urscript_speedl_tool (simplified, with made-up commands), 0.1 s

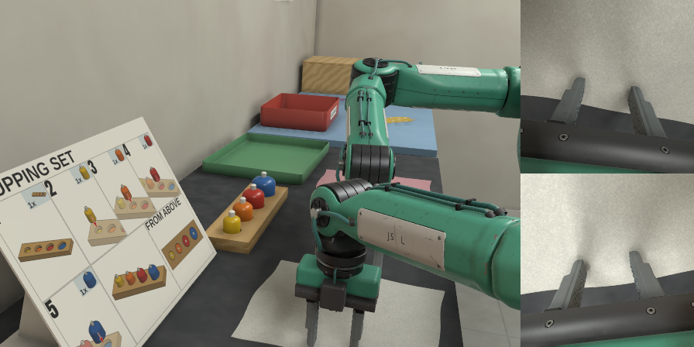R 189 465 831, 0 100 0, -94 0 34, 50. L 119 465 641, 0 100 0, 95 0 -32, 50. Base. Camera 478, 1 32 95, 100 -3 0

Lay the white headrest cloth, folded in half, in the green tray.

right: speedl(in_tool([0.011, 0.000, 0.000, 0.00, 0.00, 0.00]), a=5)
right: rq_move(162)
left: speedl(in_tool([0.010, 0.001, 0.000, 0.00, 0.00, 0.00]), a=5)
left: rq_move(162)
set_base([0.000, 0.000, 0.00])
